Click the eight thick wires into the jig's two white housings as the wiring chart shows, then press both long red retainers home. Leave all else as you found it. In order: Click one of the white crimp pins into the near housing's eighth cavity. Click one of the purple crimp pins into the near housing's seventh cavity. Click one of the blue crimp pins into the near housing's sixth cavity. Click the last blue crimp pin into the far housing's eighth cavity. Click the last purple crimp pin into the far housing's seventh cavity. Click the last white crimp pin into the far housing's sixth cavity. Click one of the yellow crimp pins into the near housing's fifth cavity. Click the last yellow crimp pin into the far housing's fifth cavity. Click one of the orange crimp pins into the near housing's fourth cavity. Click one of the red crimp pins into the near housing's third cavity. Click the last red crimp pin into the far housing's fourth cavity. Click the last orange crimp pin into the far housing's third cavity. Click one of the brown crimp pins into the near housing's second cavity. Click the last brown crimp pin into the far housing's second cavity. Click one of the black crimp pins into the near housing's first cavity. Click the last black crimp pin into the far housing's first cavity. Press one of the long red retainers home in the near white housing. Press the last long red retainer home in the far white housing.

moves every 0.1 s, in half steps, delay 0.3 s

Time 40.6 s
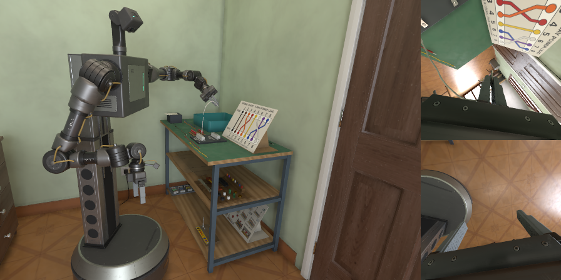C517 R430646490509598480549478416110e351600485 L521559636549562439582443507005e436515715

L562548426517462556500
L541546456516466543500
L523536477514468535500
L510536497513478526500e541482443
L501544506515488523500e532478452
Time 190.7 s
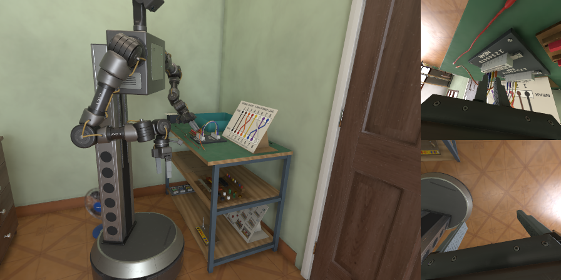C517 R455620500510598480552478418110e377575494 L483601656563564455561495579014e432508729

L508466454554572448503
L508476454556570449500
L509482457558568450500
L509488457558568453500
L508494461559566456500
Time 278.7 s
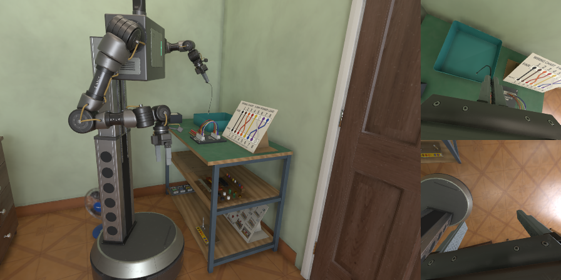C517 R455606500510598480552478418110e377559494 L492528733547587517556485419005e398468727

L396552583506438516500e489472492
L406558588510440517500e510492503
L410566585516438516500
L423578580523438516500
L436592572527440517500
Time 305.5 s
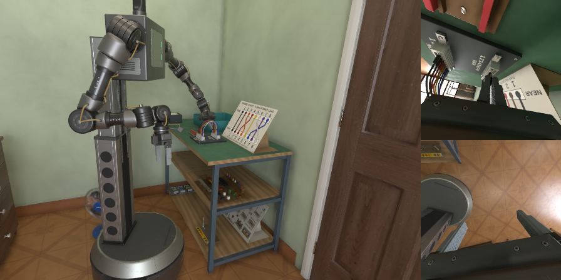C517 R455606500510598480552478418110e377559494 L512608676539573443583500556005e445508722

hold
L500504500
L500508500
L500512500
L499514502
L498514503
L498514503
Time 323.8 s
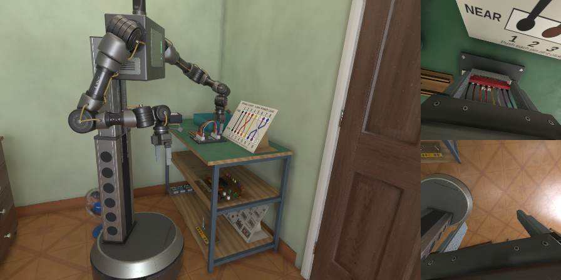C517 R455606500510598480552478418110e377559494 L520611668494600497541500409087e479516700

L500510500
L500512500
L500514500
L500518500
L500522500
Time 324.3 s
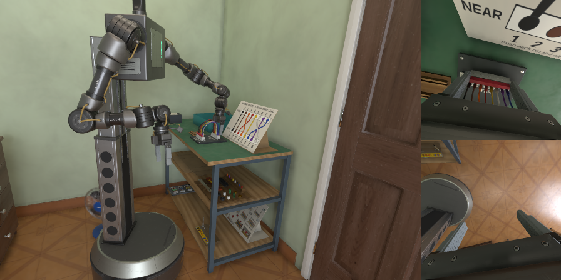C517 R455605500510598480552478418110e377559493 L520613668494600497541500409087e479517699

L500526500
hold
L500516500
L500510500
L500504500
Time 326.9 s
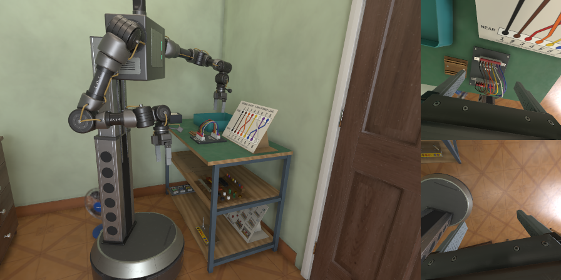C517 R455606500510598480552478418110e377559494 L520568668495600497541499409108e482478710

Re499506504 L500474500
hold
hold
hold
hold
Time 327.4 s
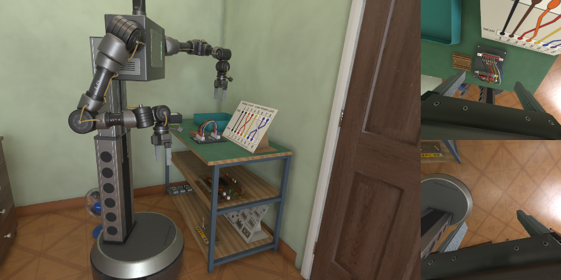C517 R455605500510598480552478418110e377559494 L520553668494600497541499409108e482468710

hold
hold
hold
hold
hold
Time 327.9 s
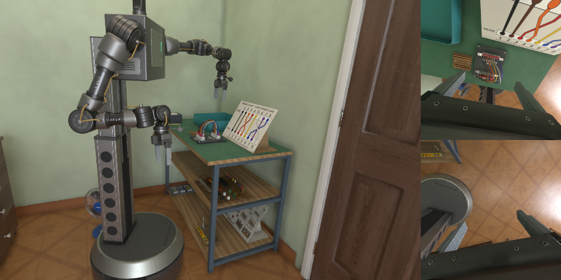C517 R455606500510598480552478418110e377559494 L520553668494600497541500409108e482468710

hold
hold
hold
hold
hold
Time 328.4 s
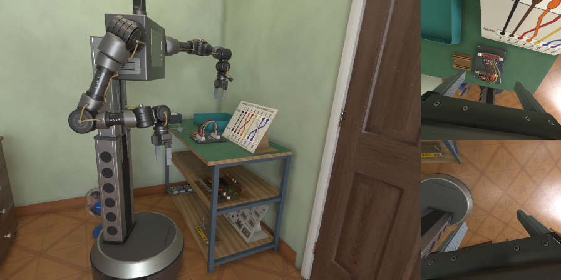C517 R455606500510598480552478418110e377559494 L520553668494600497541500409108e482468710

done
